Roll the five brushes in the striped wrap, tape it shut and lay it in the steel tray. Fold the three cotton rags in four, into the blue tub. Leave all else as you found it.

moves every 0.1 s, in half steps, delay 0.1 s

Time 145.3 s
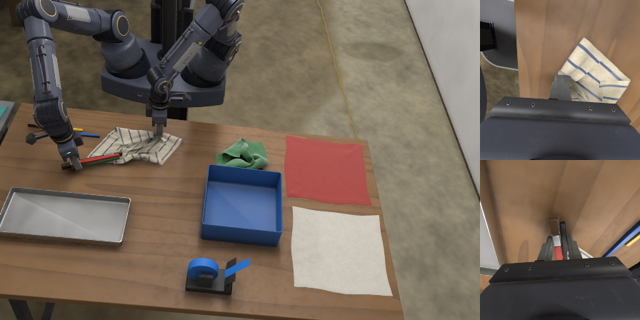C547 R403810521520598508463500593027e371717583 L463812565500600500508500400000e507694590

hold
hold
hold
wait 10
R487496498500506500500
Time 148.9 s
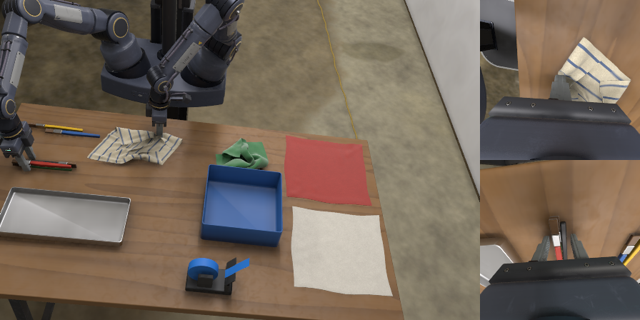C547 R368812519521598499503500600042e359720590 L463812565500600500508500400000e507694590

R501482502
R501464502
R503450500
R505448503
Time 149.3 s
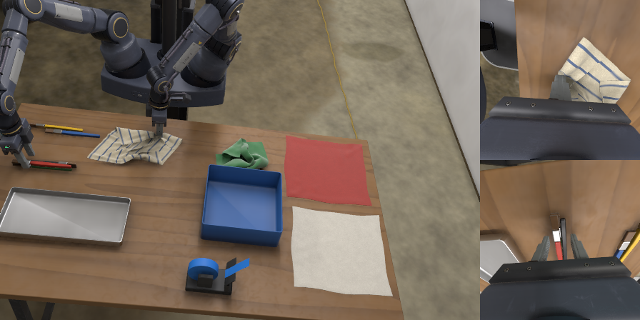C547 R368805519521598499503500600042e360717592 L463812565500600500508500400000e507694590

R518454506501504504500
R536462509502510509497
R564466514503512510500
R584468518503510510500
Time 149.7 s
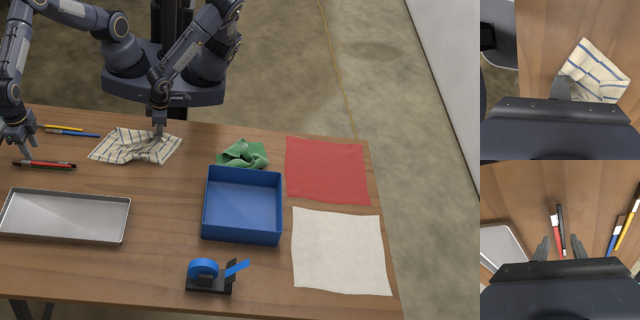C547 R375797520516599499509499600042e365710594 L463812565500600500508500400000e507694590

R595472519502510512500
R589478519501512510497
R572482517502512509500
R550488513502510509500
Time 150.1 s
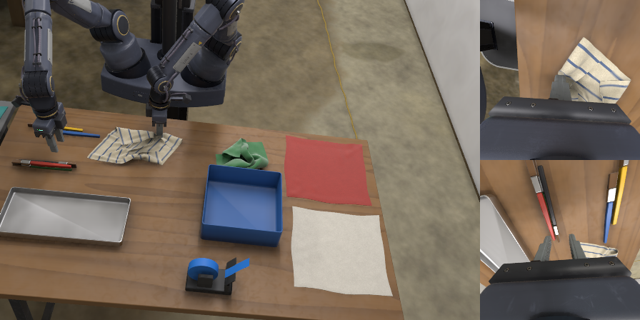C547 R394792524508600499518499598036e374702595 L463812565500600500508500400000e507694590

R524492506
R508496503500502503500
hold
R501500502500500500500
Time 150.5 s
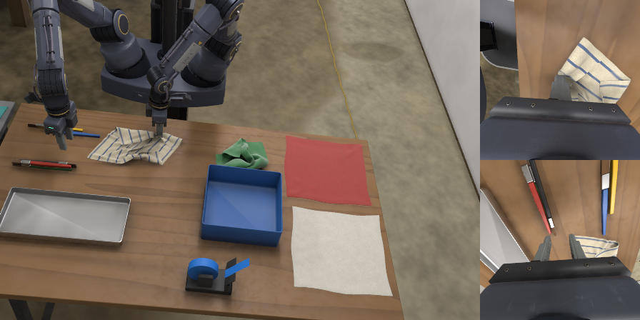C547 R397792525505600499521500598036e376701595 L463812565500600500508500400000e507694590

hold
hold
R527510516500494503500 L503488503
R556526531500488506500 L503472503
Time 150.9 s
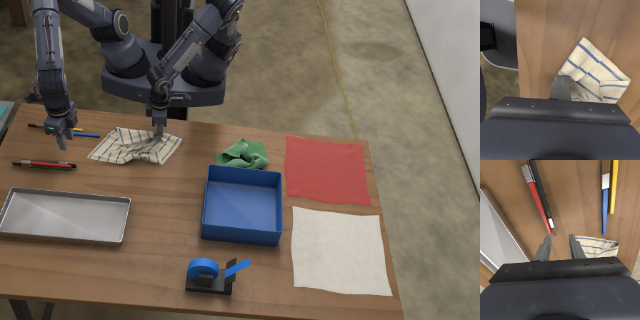C547 R399793526504600500519499598036e377701594 L463811565501600500508500400000e508693590

R571536540501486507500 L504456502
R569542541501488507500 L507448499500502500510
R551542533 L522454495500504500500
R531536521 L542462491500504500520
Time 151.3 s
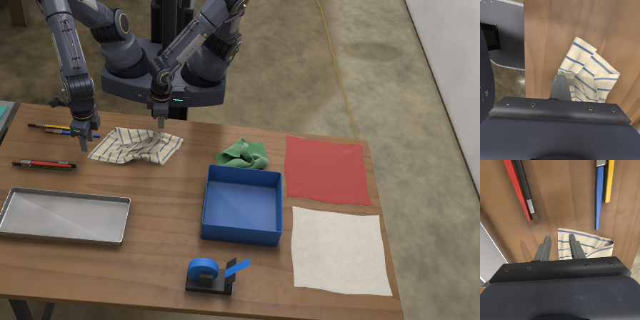C547 R413803534500600500511500599036e382700592 L467801564500600500506500400000e514690596

R519534513500502500500 L566464485500506500500
R515530511 L582468482500506500524
R511526509500504500500 L585472483500506500500
R506522508 L581474484500506500505
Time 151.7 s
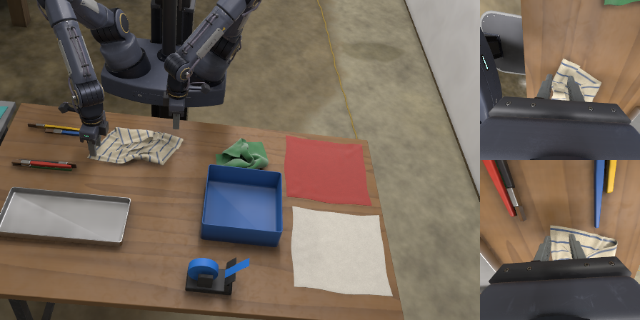C547 R415809536500600500513500599036e384702589 L482795561500600500502500400030e526687603

R503518503 L571476484501506504500
R500516500 L558476485501504510505
R500512500 L545480488499504511500
R500506500 L532486491499504508500
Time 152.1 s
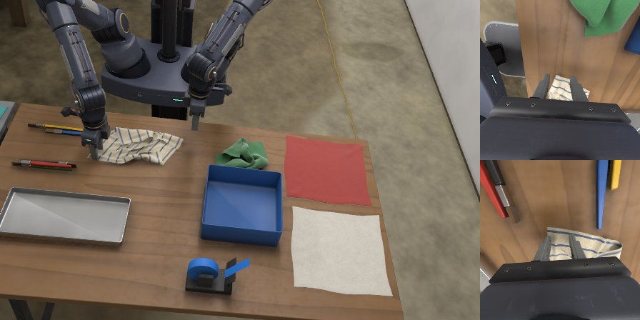C547 R416812536500600500513500599036e385704587 L496790557493600500498500400040e535686610

R500502503499500498497 L516492497500502506500
hold
R500502503500500500500
R500502503500500500509
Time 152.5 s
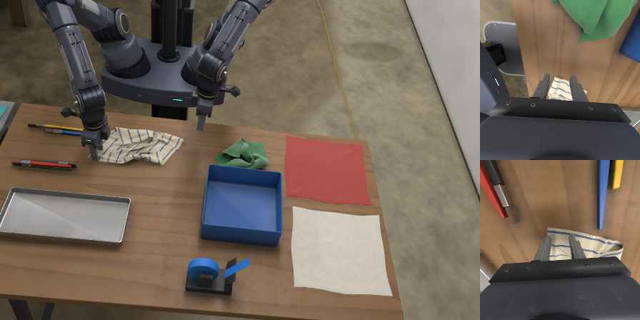C547 R416812536500600500513500599033e384704587 L497789557491600500497500400040e536686612

R500502503500500500493
hold
hold
hold
hold
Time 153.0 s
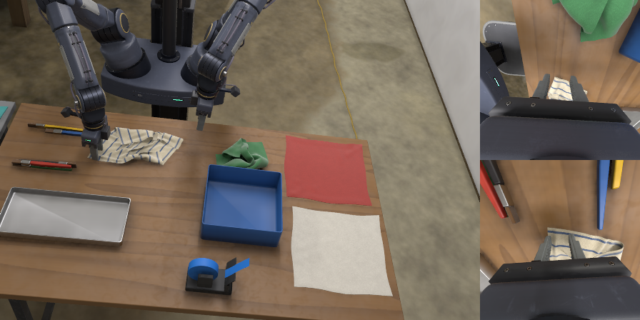C547 R416812536500600500513500599032e384704587 L497789557491600500497500400040e536686611

hold
hold
hold
R500502503500500500493
R498502504
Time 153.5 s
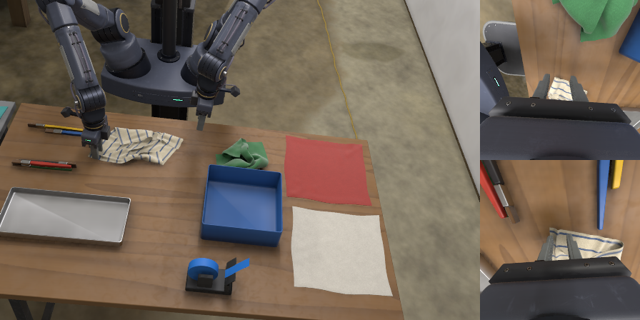C547 R416812536500600500513500599019e384704587 L497789557491600500497500400040e536686611

R500502506500500500493
hold
R500502506500500500497
R500502506500500500495
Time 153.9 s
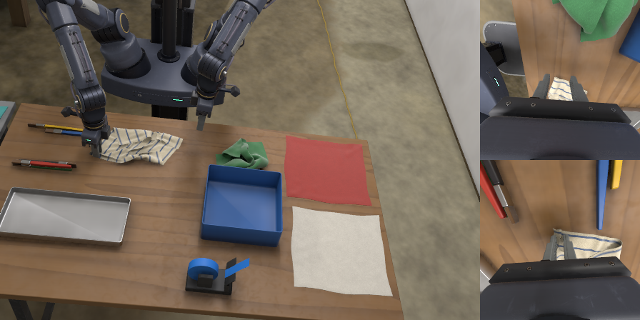C547 R416812536500600500514500599010e384703588 L497789557491600500497500400040e536686611

R498502504500500500497
R500502503500500500497
hold
hold
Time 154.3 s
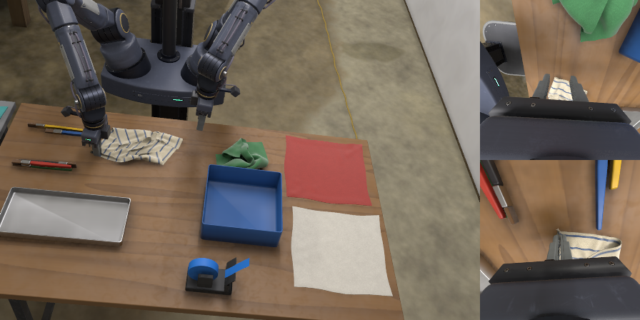C547 R416812536500600499514501599003e384703588 L497789557491600500497500400040e536686611

hold
R504488505500498500497 L502498499501500507503
R508472506500496500500 L503494497500500513507
R515448505500494500500 L507488496500500516500
R520432504 L510486494500500516510
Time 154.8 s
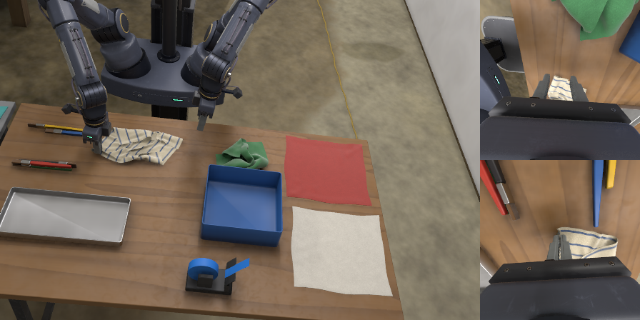C547 R418807537500600499511501599002e385701590 L497788556484599501497500400044e538686613

R524424506500496500500 L511484491500500516500
R524424506502494499500 L508482491500500516500
R528424505502494496500 L503482492501500520500
R534426506500496494500 L501482492499500524505
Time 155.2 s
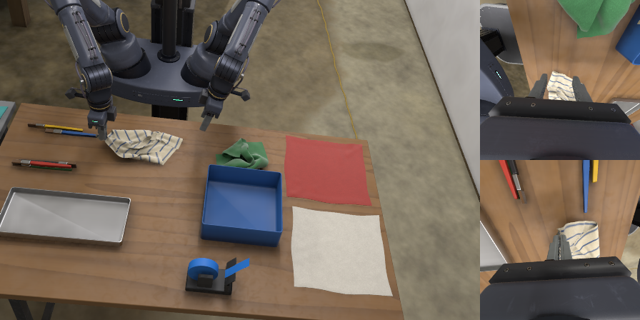C547 R423790538501600500508500600002e385695597 L499784554471596501497500400050e541687615

R539424506499496490500 L502480490499500527500
R541422508499496490500 L502478490499500527500
R539422506499498490500 L499478490502500527500
R539422506501498492500 L497478490502500527505
